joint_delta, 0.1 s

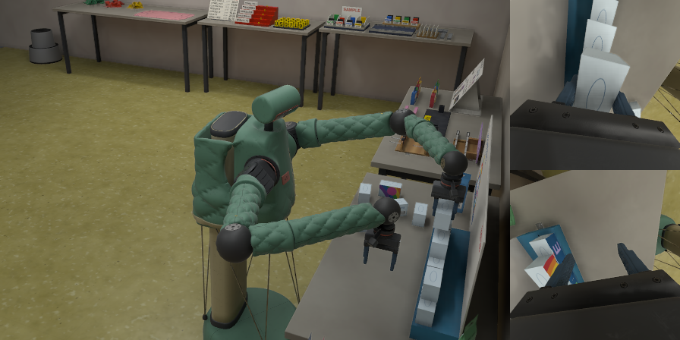R joints 133 77 -123 118 -78 94 132, 616 -490 248, 0 0 -100, -100 7 0, 79. L joints 107 5 -91 74 -74 94 -24, 806 -214 322, 0 0 -100, -100 7 0, 54. Torso joints 604. Base. Camera 679 -1992 1334, -29 84 -46, 94 33 1

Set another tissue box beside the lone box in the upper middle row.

L499499499496498499497498 B500500500
